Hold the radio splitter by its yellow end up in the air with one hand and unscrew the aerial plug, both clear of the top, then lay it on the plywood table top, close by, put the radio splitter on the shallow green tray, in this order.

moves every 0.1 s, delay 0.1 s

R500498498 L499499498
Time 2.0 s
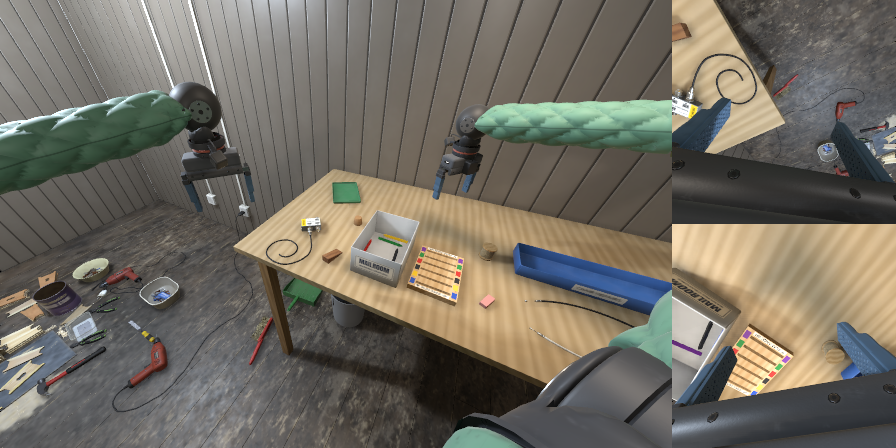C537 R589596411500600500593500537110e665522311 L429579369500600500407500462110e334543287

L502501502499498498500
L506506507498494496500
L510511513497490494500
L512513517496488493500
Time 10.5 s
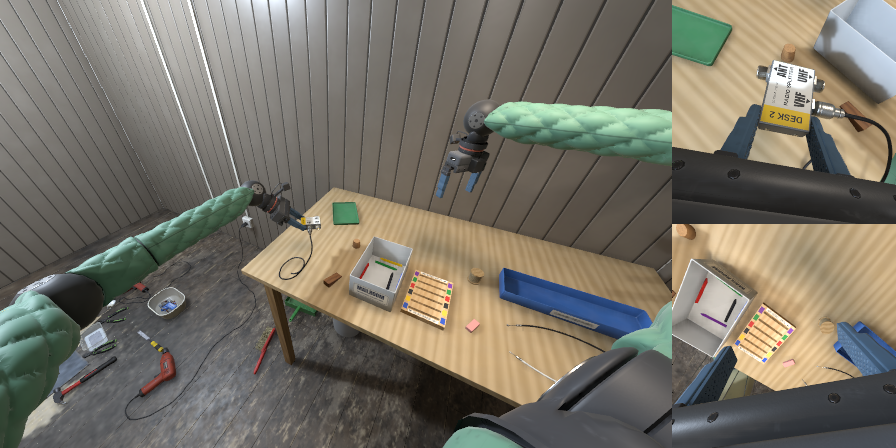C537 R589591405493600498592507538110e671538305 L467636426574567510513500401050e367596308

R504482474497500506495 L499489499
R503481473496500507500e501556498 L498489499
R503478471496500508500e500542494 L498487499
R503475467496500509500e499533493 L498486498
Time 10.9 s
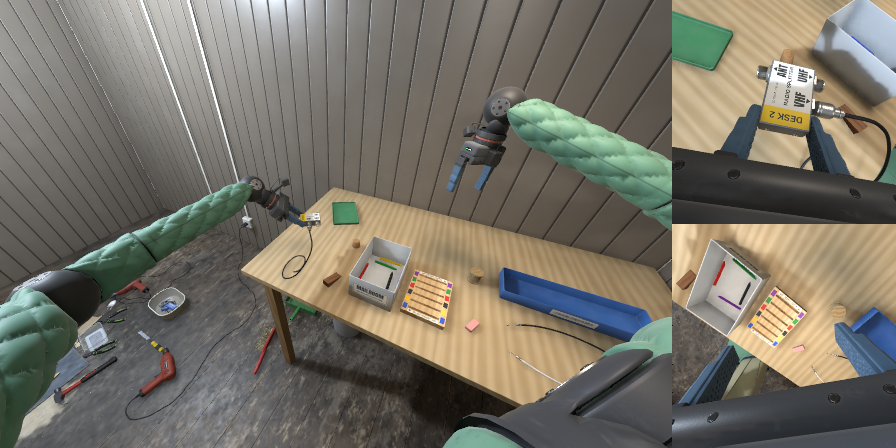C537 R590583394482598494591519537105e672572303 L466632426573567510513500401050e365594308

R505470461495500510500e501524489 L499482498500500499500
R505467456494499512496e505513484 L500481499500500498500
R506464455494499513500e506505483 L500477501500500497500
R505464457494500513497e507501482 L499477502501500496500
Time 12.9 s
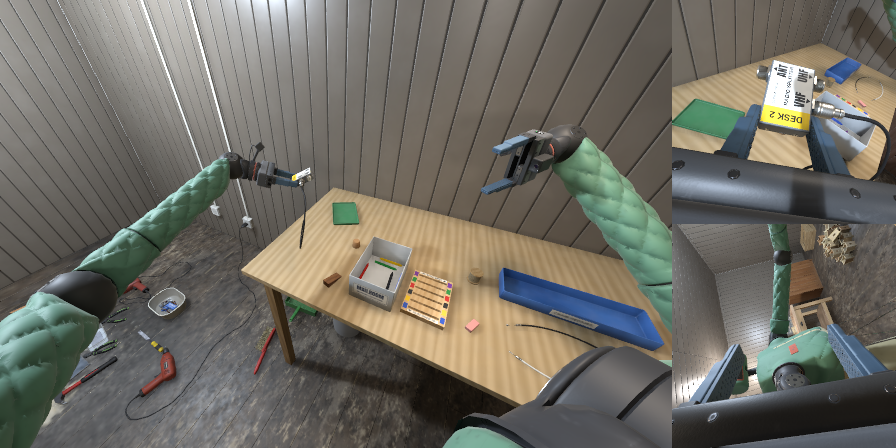C537 R581557369407510463509599504087e668612283 L462595438595528513513500401050e371598311

R469498518496502511500e489508521 L496481505501499492500
R459500526498503507496e493492529 L496481505501500492500
R454500529499503504500 L496481505501500492500
R455502529499503503496 L496482505501500492500
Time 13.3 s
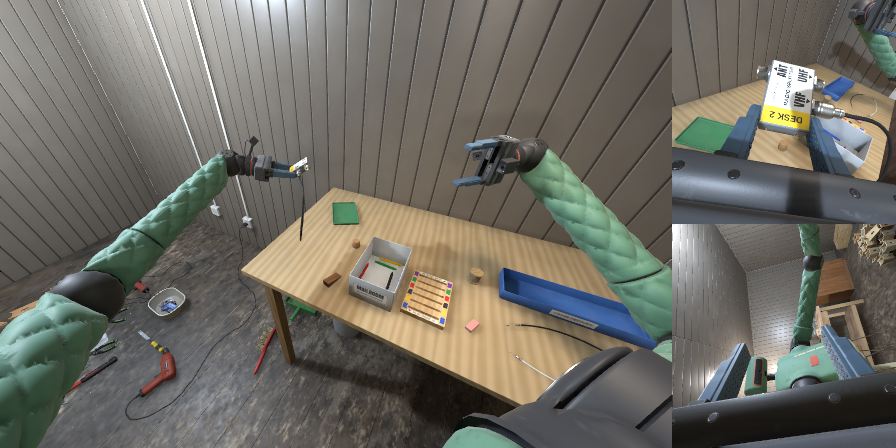C537 R565557379406497466497600499078e664611293 L460588441598517513514499401050e374599312

R458501527499504502500 L497482504501500493500
R459501526500504502496e490486534 L497482503501500493500
R459501526500504502500 L497481503501500493500
R460501526499504502496 L496482504501499493500e515496509
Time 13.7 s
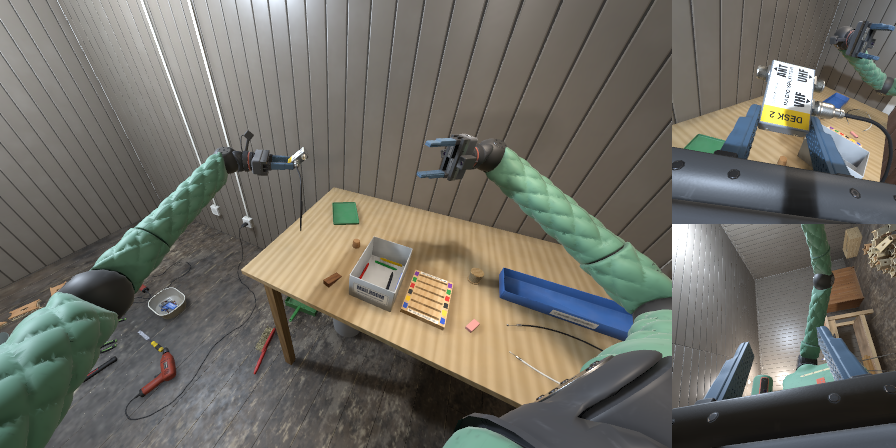C537 R545559393405492470492600498066e661606306 L459580444599506514514499401050e378600313

R459501527499504502500e463523540 L496482504502499492500e516495510
R457501528500503502496e445546542 L496482504502500492500e518496510
R454502530500504502500e430558544 L496482504501500492500e520497511
R454501530500504502496e434544539 L496482505501500493500
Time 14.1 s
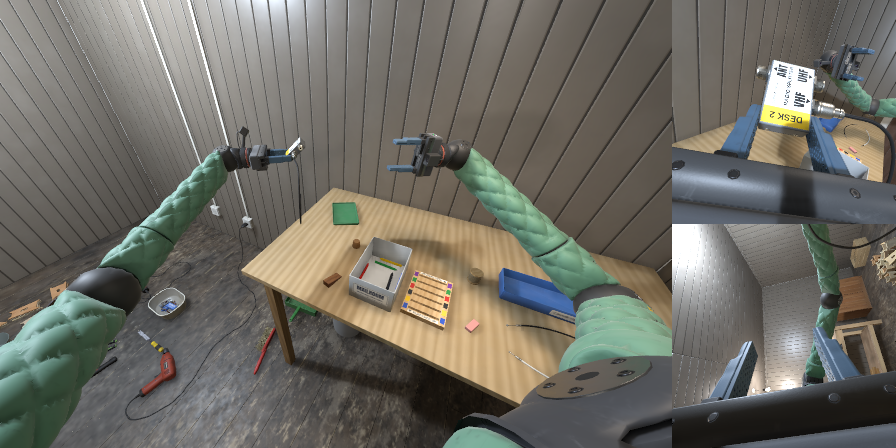C537 R529560404404489474489599498062e641622322 L457574446599496514514500401050e381600315

R455500529499504502500e446524535 L497483503501500494500
R455499528499504502496e453513533 L498483502501500494500
R456500527500504502500e456509531 L497484501501499494500
R456501529500504502496e455506530 L497486502501499494500
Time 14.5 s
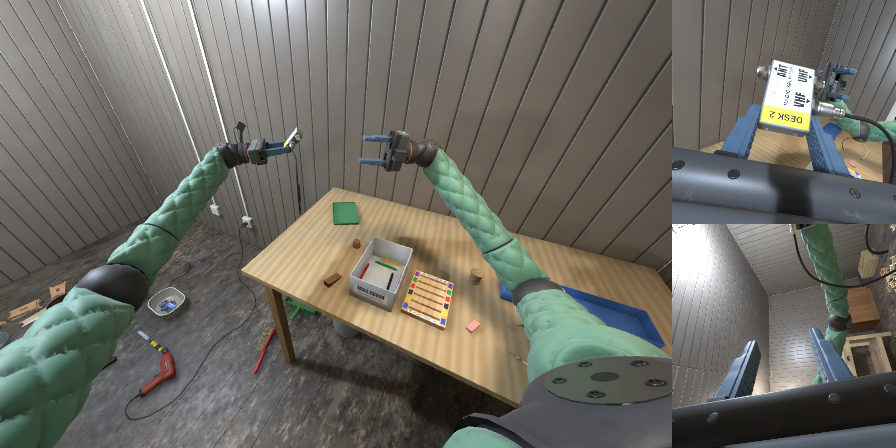C537 R510561417403486478486599497054e622629334 L457568448598488514514500401050e384599316

R455502530500504502500e453505528 L497488502500500495500
R456502530499504502496e453504526 L498489502500500496500e521495511
R455501529499504503500e452503526 L498489501501500496500e521496510
R454500529500503503497 L498491500501500496500e518495510
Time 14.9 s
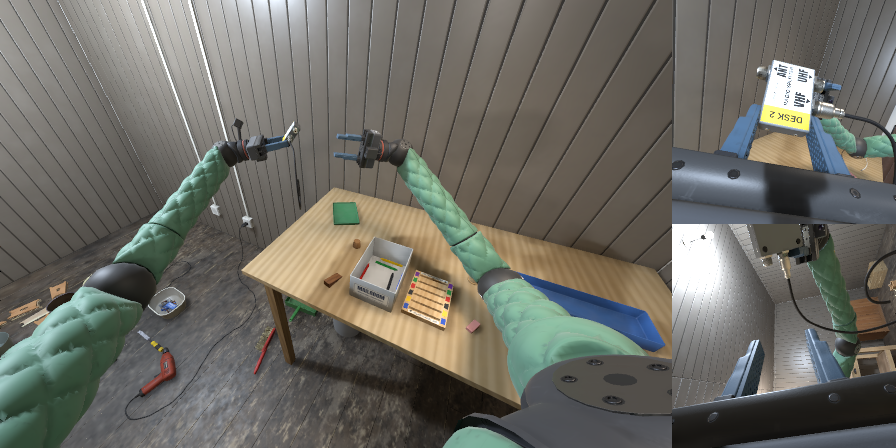C537 R491562431403481483482598497046e605630344 L456565449597481514514500401050e388600317

R453498522500503502500 L498492499e514493509
R451495513 L499494498
R454492504500502500500
R458490497500502500497
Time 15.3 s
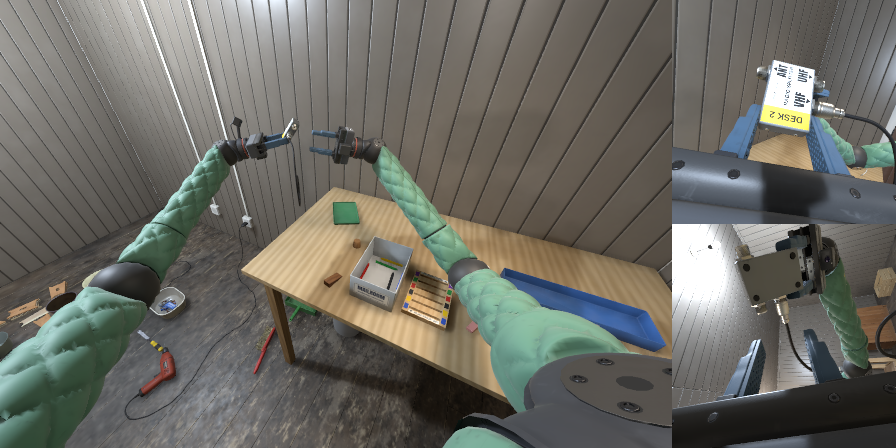C537 R472561438403479485479598497043e588630352 L456563449597480514514500401050e389600317

R464491494 L500497498
R471492494
R477493495e480495508
R483495496 L500498498
